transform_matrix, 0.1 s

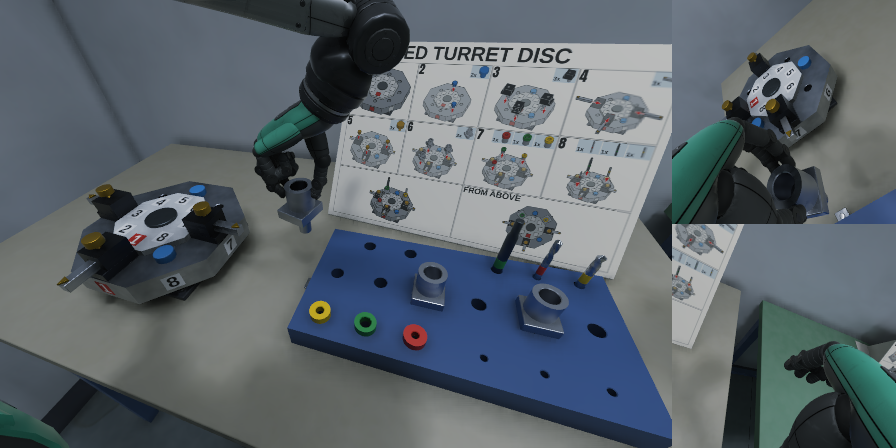R 373 -402 306, 0 1 -100, 90 -43 0, 96, tips 15 -12 123, 21 106 124, 4 106 125, -13 107 122, -28 104 102. L 469 189 160, 0 0 -100, -3 -100 0, 33, tips 15 -23 124, 24 -70 125, 6 -71 125, -10 -42 56, -22 -42 51. Base. Head 17 32. Camera 153 25 385, 72 25 -65, 29 -96 -5
right matrix: 0.426 0.905 -0.001 0.373 0.905 -0.426 0.009 -0.402 0.008 -0.005 -1.000 0.306; gripper: 0.096; thumb: 0.015 -0.012 0.123; index: 0.021 0.106 0.124; middle: 0.004 0.106 0.125; ring: -0.013 0.107 0.122; little: -0.028 0.104 0.102
left matrix: 1.000 -0.029 -0.002 0.469 -0.029 -1.000 -0.002 0.189 -0.002 0.002 -1.000 0.160; gripper: 0.033; thumb: 0.015 -0.023 0.124; index: 0.024 -0.070 0.125; middle: 0.006 -0.071 0.125; ring: -0.010 -0.042 0.056; little: -0.022 -0.042 0.051
base: 0.000 0.000 0.000
head: 0.300 0.555

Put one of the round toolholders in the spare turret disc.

right matrix: 0.426 0.905 -0.001 0.372 0.905 -0.426 0.008 -0.401 0.007 -0.004 -1.000 0.306
left matrix: 0.947 -0.320 -0.003 0.480 -0.320 -0.947 -0.001 0.244 -0.002 0.002 -1.000 0.166; gripper: 0.018; thumb: 0.019 -0.056 0.112; index: 0.022 -0.053 0.120; middle: 0.006 -0.054 0.119; ring: -0.011 -0.043 0.055
